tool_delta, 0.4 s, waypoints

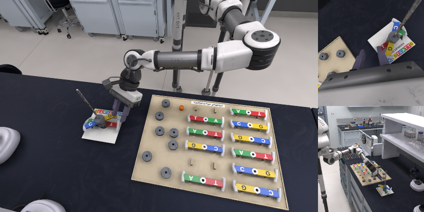R -187 551 311, -40 77 -50, -79 -2 61, 34. Base. Camera 668, -5 84 53, 100 6 0

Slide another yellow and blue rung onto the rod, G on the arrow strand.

R476391488533499460500 B500500500
